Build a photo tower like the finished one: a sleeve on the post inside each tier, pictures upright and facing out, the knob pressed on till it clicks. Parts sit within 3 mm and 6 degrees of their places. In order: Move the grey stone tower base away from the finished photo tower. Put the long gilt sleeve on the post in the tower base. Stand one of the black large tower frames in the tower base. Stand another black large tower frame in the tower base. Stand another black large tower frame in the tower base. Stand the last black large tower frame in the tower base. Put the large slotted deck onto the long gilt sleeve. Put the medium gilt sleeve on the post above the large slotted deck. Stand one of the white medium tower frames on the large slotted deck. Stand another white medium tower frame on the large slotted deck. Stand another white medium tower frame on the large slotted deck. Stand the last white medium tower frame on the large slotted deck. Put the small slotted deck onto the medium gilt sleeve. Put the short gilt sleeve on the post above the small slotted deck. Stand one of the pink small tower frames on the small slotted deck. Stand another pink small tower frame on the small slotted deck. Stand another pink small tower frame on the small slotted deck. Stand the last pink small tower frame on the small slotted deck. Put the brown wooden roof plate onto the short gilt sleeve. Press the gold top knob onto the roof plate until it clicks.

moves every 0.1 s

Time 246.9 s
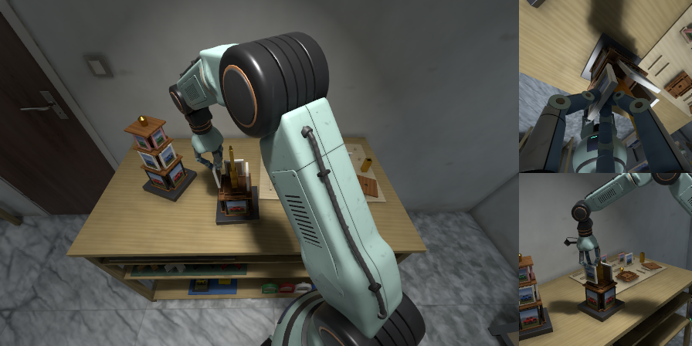C547 R465631377513599501599487510003t500483646i505503646m494503646e505531314 E466547

R503514495499501500500
R501506499
R500502500
hold
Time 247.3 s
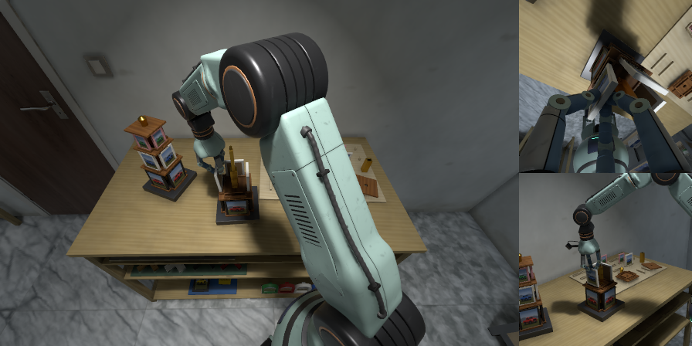C547 R466633377513599500599487509003t500483646i505503646m494503646e505531315 E466547

hold
hold
R501501501500500499500
R501502501501500499500
R501502501501500499500
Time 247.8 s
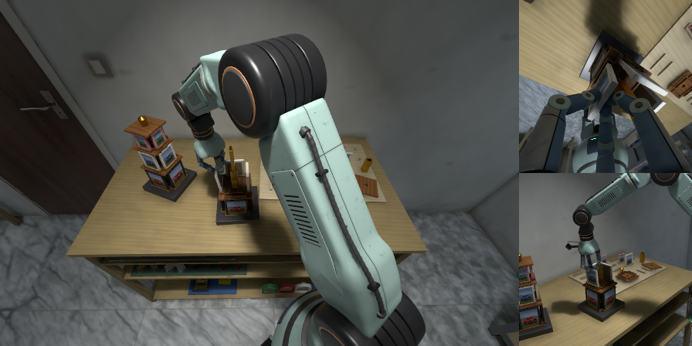C547 R466634377514599501599486509003t500483646i505503646m494503646e505531315 E466547

R501502501501500499500
R500504501
R500506500500500499500
R501506500500500498500
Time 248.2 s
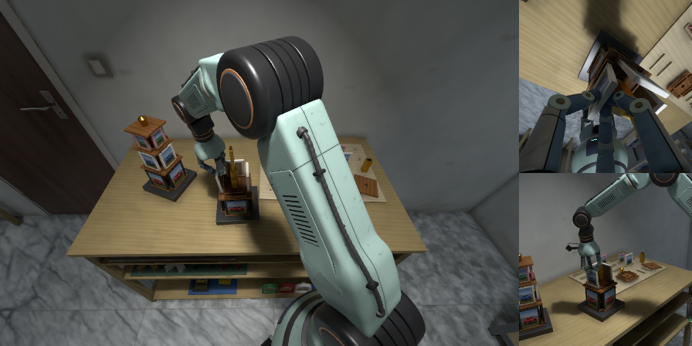C547 R467636377516599502598484509003t500483646i505503646m494503646e504532315 E466547

R502504500501500497500
R503503500501500495500
R504502501500500494500
R503502501
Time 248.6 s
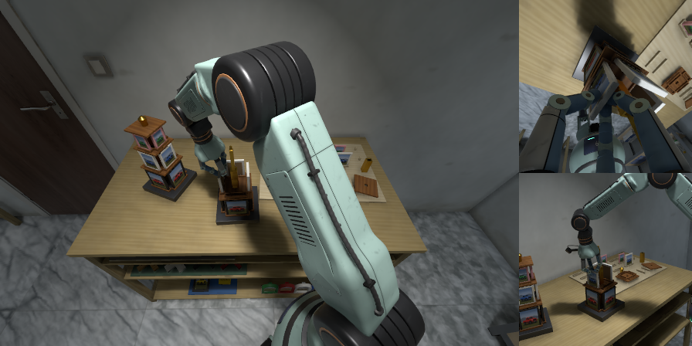C547 R468637378522598502597478509003t500484646i505504646m494504646e502534316 E466547

hold
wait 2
Rt500515493i482489487
Rt500511495i489493491m511493492
Rt500502499i502500498m498501498
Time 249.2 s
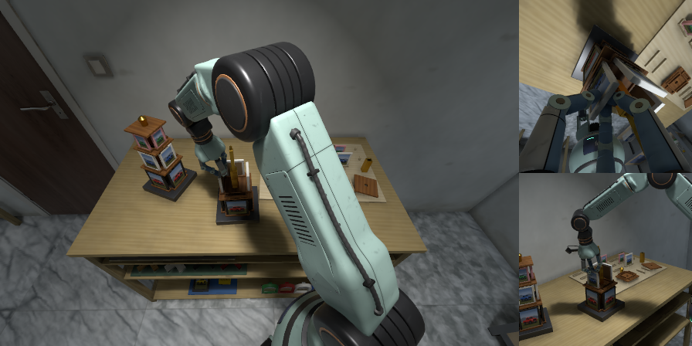C547 R468637377522598502597478509004t500484646i505504646m494504646e502534316 E466547

Rt500496500i511506500m489506500
Rt500495501i513506501m488505501
Rt500495501i513506501m488505502
Rt500498501i507503501m494502501
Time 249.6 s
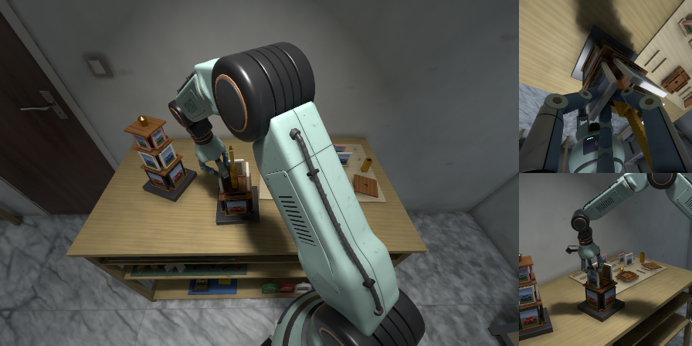C547 R468637377522597502597478509023t500480647i516510647m484509646e502534316 E466547

Ri502501500m498501500
Ri499499500
Rm501500500
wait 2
R500491499
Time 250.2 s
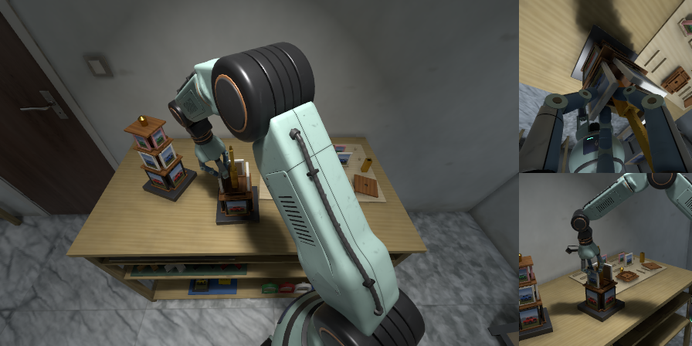C547 R468637377522597502597478509025t500479647i518510647m482510647e502534316 E466547

R500480499
R500465500
R500451500
R502441500
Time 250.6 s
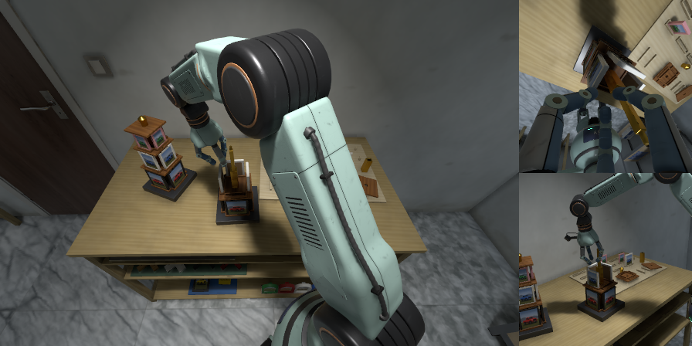C547 R468619377522598502597478509025t500479647i518510647m482510647e505530312 E466547

R504436501500498500500
R510444502500497500500
R516456504499496500500
R527480510499495500500
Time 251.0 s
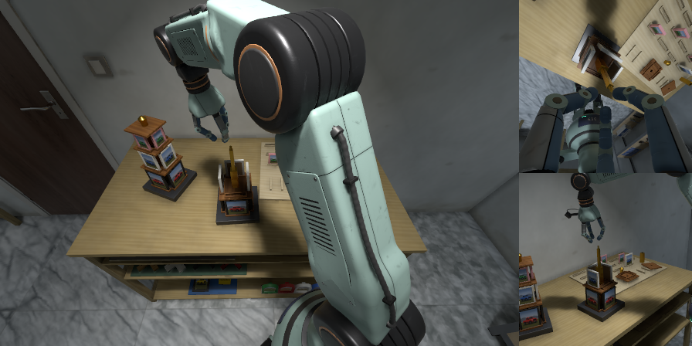C547 R474597379521598503597479514025t500479647i518510647m482510647e510524308 E466547

R538501516499495500500t500497499i503502500m497502500
R549515521499492500500
R555521525499489501500
R559520528499485501500t500499500
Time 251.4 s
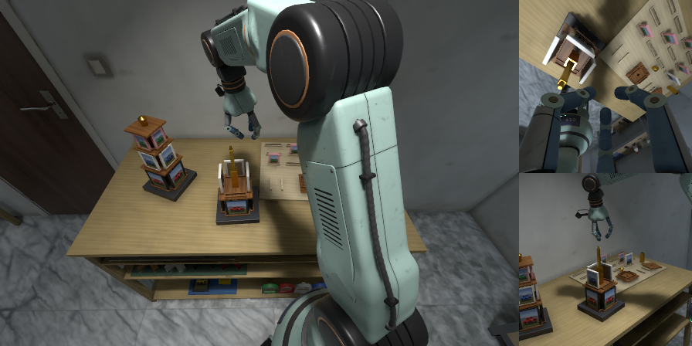C547 R496604389519598504594480527031t500476646i520512647m480512647e518522309 E466547

R560516529499482501500
R560513530499480502500
R560512530499477502500
R560513530500475501500
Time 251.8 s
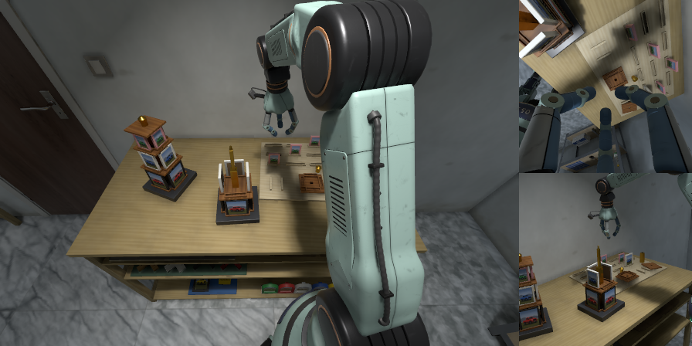C547 R522610402514599507581485557032t500476646i521512647m479512647e528523315 E466547

R560513530500473501500
R559514529500472500500
R559516529501473500500
R560520530501473500500
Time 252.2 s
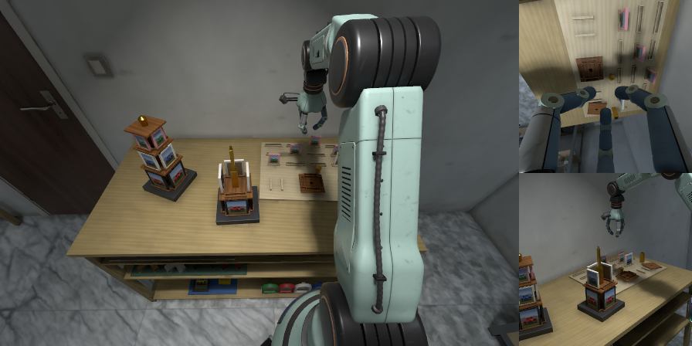C547 R548617415508599512552486584032t500476646i521512647m479512647e538528323 E466547

R560523529501474500500
R558527528502477500500
R556531526502479499500
R553535524502482499500
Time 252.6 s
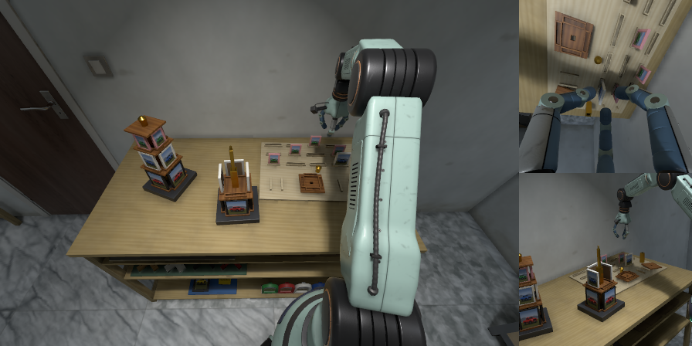C547 R573629427503599515522485596032t500476646i521512647m479512647e551540335 E466547

R551539523502485499500
R549543522502488499500
R544545520502491499500
R536544516501494499500
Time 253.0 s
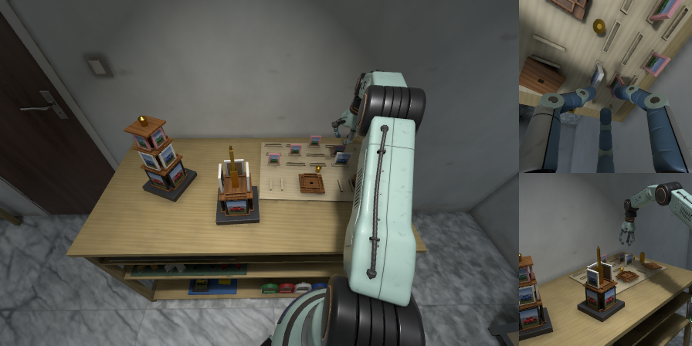C547 R593648436501599517505483598032t500476646i521512647m479512647e564559346 E466547

R526539511501496499500
R515533507501497500500
R508526504501498500500
R503516502
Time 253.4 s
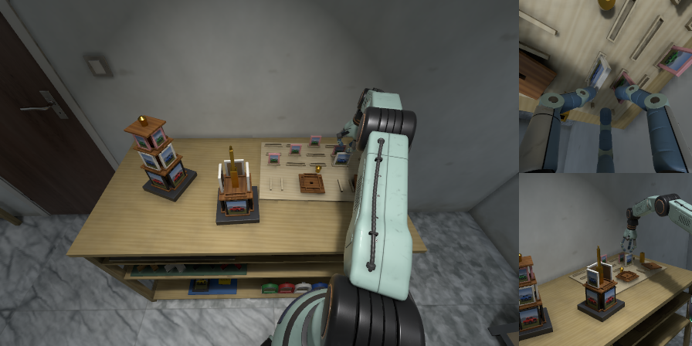C547 R600661439500598517502483598032t500476646i521512647m479512647e570574350 E466547

R500506500
hold
R499500500
hold
hold
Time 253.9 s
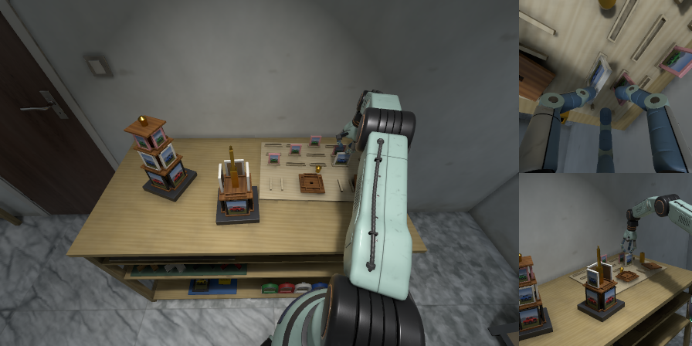C547 R599662439500598518502482598032t500476646i521512647m479512647e570574350 E466547

R499506498t500505500i496497500m504497500
R498513497500501500500
R498516498i496497500m504497500
R499515499t500505500i495498500m505497500
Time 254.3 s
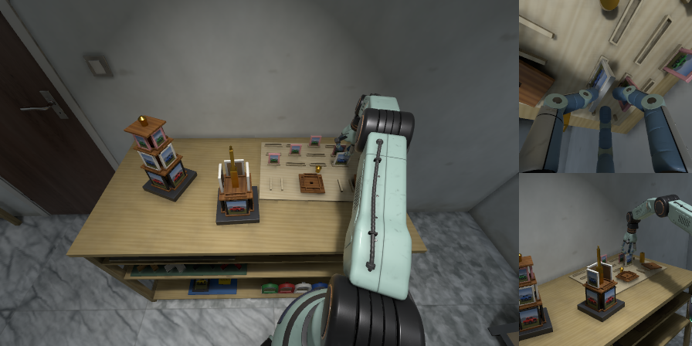C547 R599667438501598518502482598023t500481646i517510647m483510647e570575350 E466547

R500509500i495498500m505497500
Rt500505500i495498500m505497500
Rt500505500i495497500m505497500
R500500500t500499500i495497500m505497500
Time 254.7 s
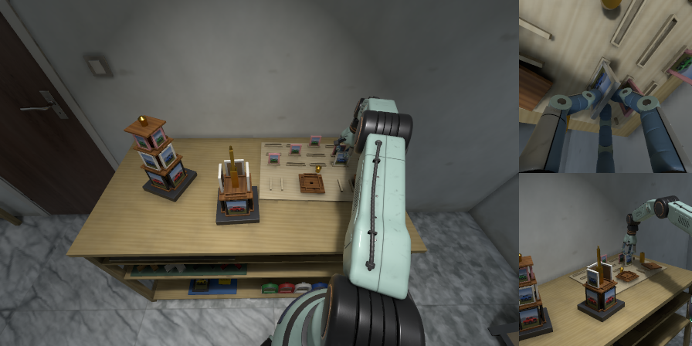C547 R599669438501598518502482598014t500485647i513508647m487508647e570576351 E466547

Ri495496499m506496499
Rt500499499i494496499m506496499
Ri495496499m506496499
Ri495497499m505496499
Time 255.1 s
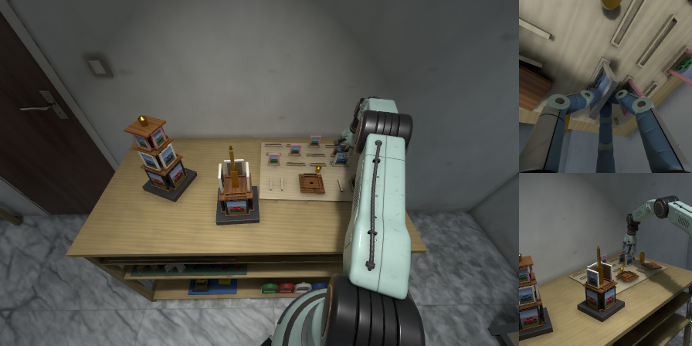C547 R599669438501598518502482598008t500482647i508505647m492505648e570576351 E466547

R500495500t500504498i496497497m505497497
R500489500t500510496i490493493m511493492
R500483500t500516493i483490488m517490487
R500480500t500516492i482489487m518489486
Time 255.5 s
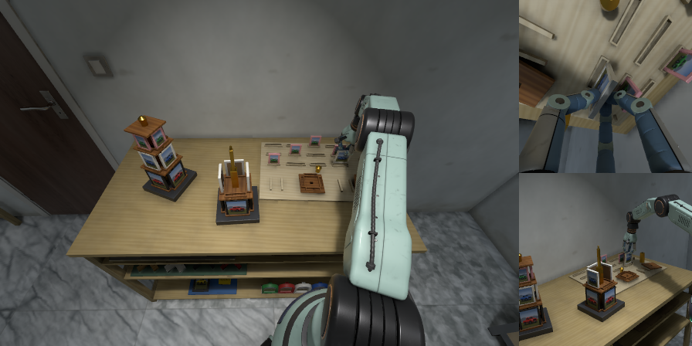C547 R599665438501598518502482598004t500483647i506504646m495504646e570574350 E466547

R500485500t500516492m518489487
R500493500
R500497500
hold
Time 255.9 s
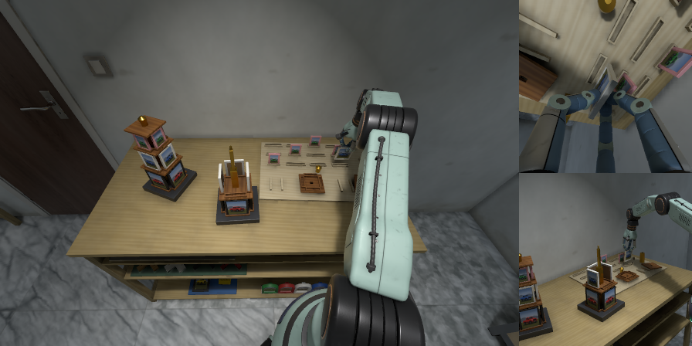C547 R599661438501598518502482598004t500484646i506503646m495503646e570572349 E466547

hold
hold
R498494499
R494487496
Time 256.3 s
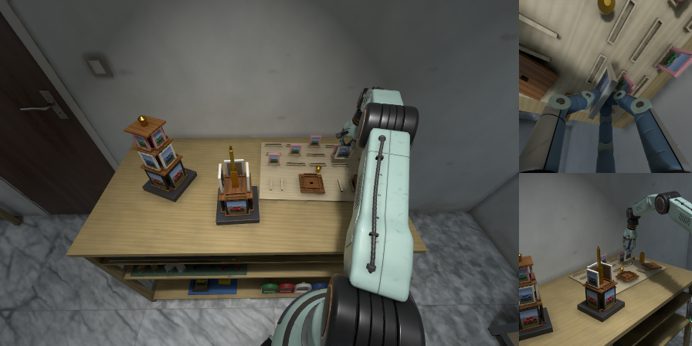C547 R598659438501598518502482598004t500484646i506503646m495503646e569571349 E466547

R484483489
R472482480
R460481472
R454481466499499500500
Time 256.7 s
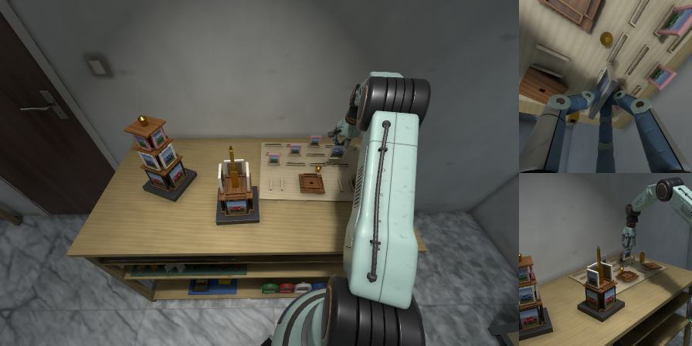C547 R585651428501598518502482598004t500484646i506503646m495503646e562554343 E466547

R450481462
R451483462499499500500
R451484461498498501500
R450484460498498501500
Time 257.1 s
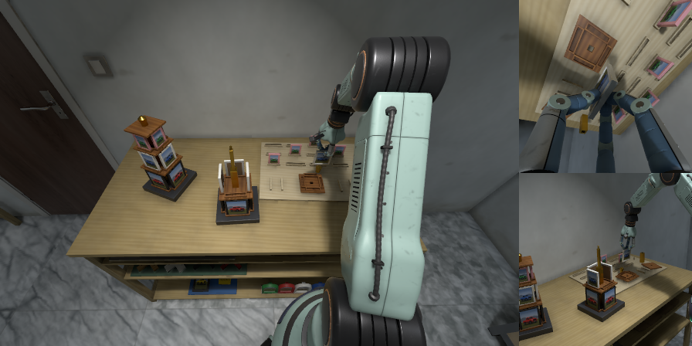C547 R563643411500598517500483598004t500484646i506503646m495503646e550535330 E466547

R451485460498498501500
R452485459498498501500
R452485457497497501500
R453485458
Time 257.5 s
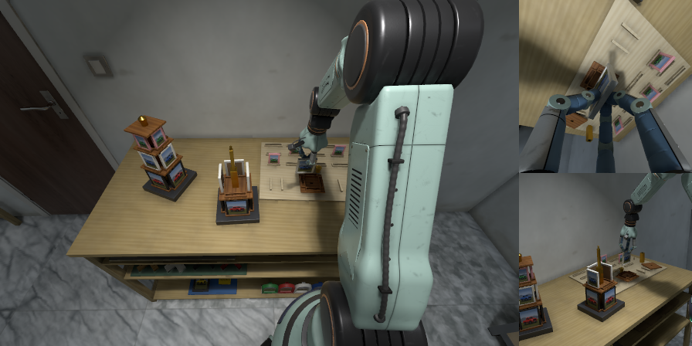C547 R542637392500599516496484599004t500484646i506503646m495503646e540522316 E466547

R453486458498498501500
R452486458498497501500
R451486459498497501500
R449487460498498501500
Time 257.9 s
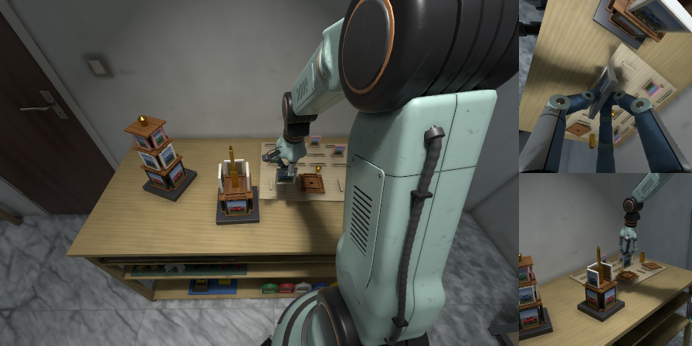C547 R521630374499599514493486599004t500484646i506503646m495503646e533514300 E466547

R448489465
R444491471498499501500
R441494481
R441498492
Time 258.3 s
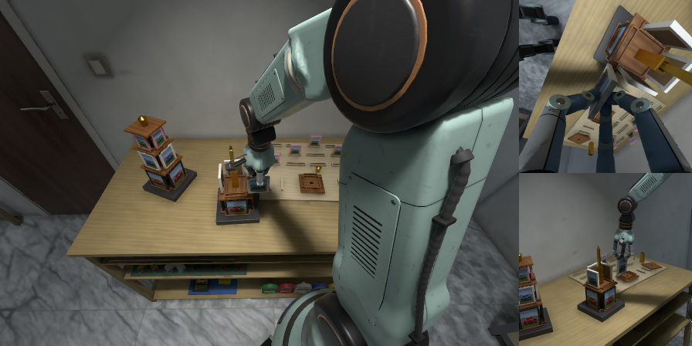C547 R497627363498599513492487599004t500484646i506503646m495503646e529512291 E466547

R447503502
R457507509
R473511509
R487513506
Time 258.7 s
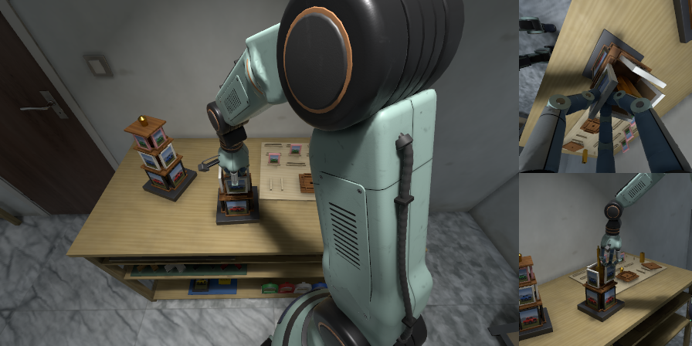C547 R482631365498599512492488599004t500484646i506503646m495503646e521516297 E466547

R495510503
R498505502
hold
R500500500500499500500
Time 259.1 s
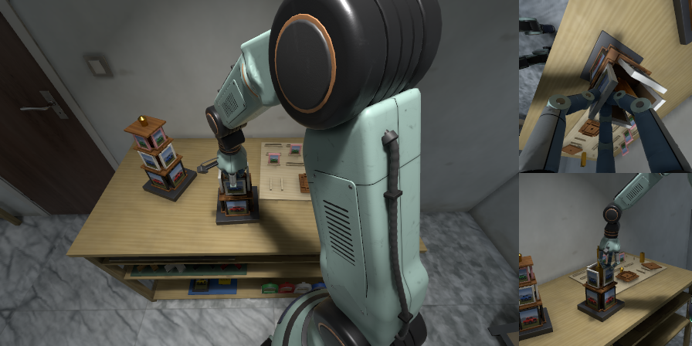C547 R481633366498599512492487599004t500484646i506503646m495503646e519517300 E466547

hold
hold
R500501500
R499502501
R499502501501499500500
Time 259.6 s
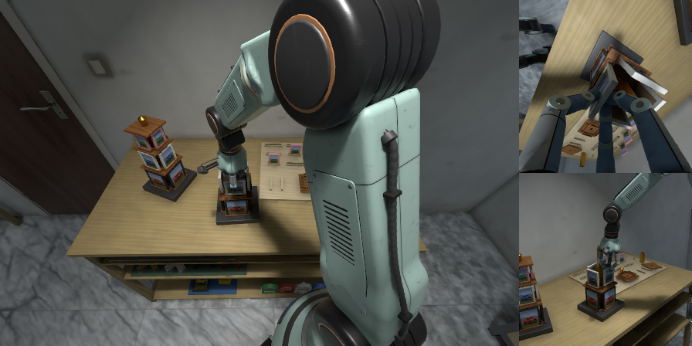C547 R481633366498599512491488599004t500484646i506503646m495503646e519517300 E466547

R499502501
R499504500
R499506500501500500500
R500506501502500500500
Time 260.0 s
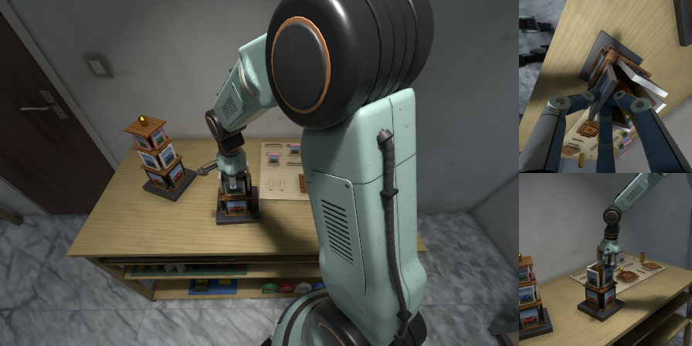C547 R480635366498599514490486599004t500484646i506503646m495503646e518518301 E466547

R500504502503500501500
R500503504505501501500
R500502505506501500500
R500501503504501500500
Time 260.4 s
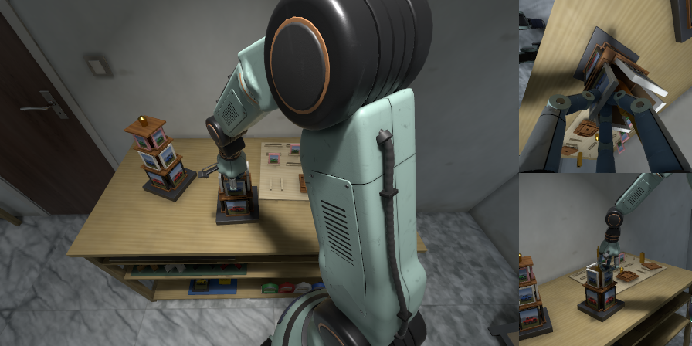C547 R480637368497598520491480598004t500484646i506504646m495504646e518518300 E466547

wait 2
Rm517489487
Rt500510495i489493492m511493491
Rt500502499i502500498m498500498
Rt500496500i511505500m489505500
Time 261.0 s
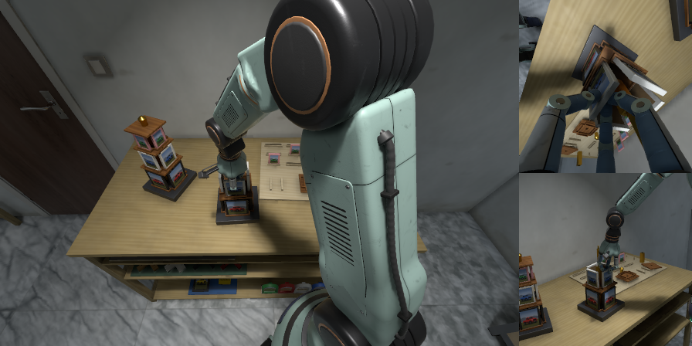C547 R480637368497598521492479597005t500484646i506505646m494505646e518518300 E466547

Rt500495501i512506501m487506501
Ri513506501m487506501
Ri506503501m493503501
Ri502501500m498501500
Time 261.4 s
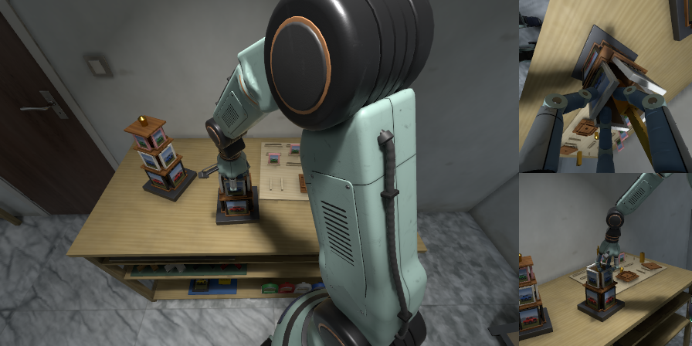C547 R480637368497598521492478597025t500480647i518510646m482511646e518518300 E466547

Rm501499500
Ri499499500
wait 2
R500492499
R500484499
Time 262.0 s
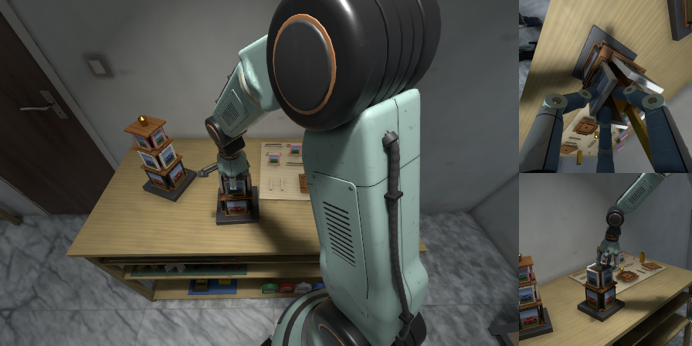C547 R480634368497598522492478597025t500479647i518510646m482510646e519517299 E466547

R504478498
R512477497
R529486494
R546498493
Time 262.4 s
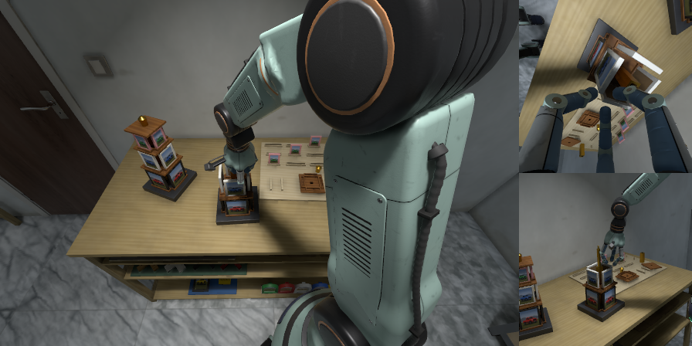C547 R489627366497598522492478597025t500479647i518510646m482510646e524513293 E466547

R556510497498501500500
R559520504496502499500
R556528514493503499500
R552533523490504499500t500494499i505503500m495503500
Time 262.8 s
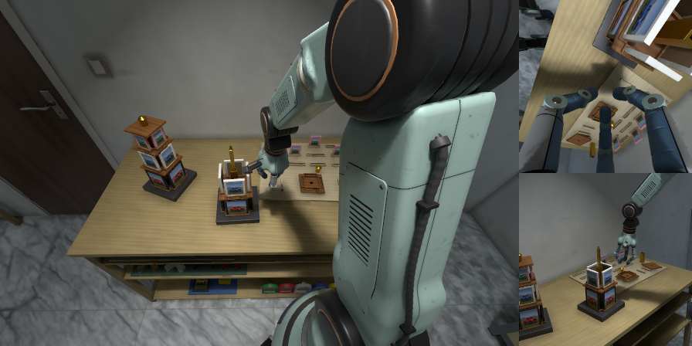C547 R513636369497599514495486599025t500479647i518510646m482510646e530514296 E466547

R548536529489504498500t500482499i515509500m485509500
R545537531490504498500t500472500i525515500m475515500
R545537530492503498500t500465500i532519500m468519500
R548537528494502498500t500463500i534520500m465520500
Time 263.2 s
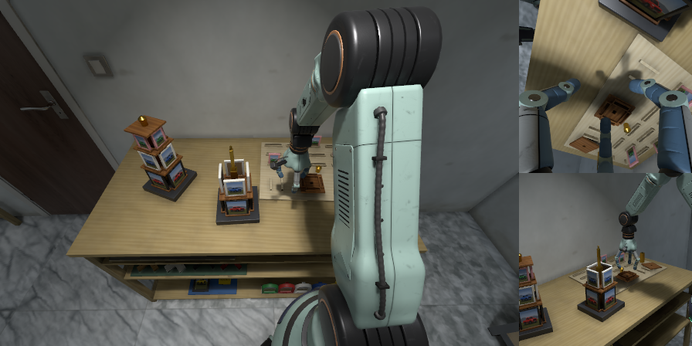C547 R534653382499600499500501600088t500447647i545526647m455526647e534525319 E466547

R548536523497502499500
R548535518i514508499m486508499
R544532513
R536528510
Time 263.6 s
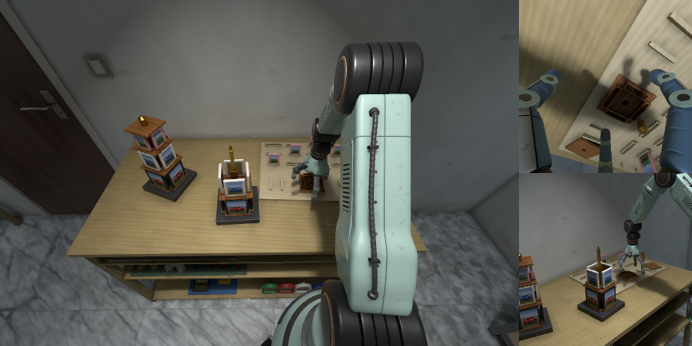C547 R553667389499600497501503600131t500427647i563537647m436537647e544537333 E466547

R523524506t500499500
R512522502
R505514501500500499500
R501506500
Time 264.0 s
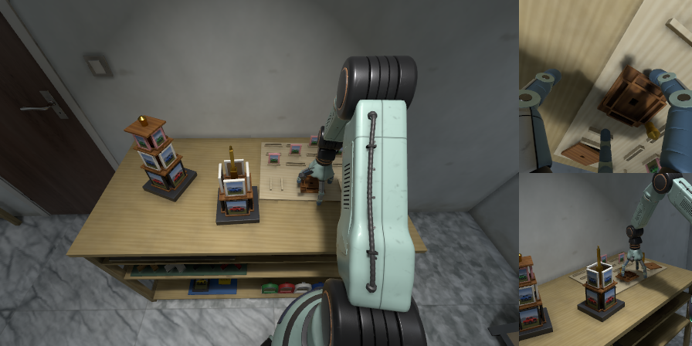C547 R559675390500600497501503600132t500426647i564537647m436537647e548544338 E466547

hold
hold
hold
R499504501
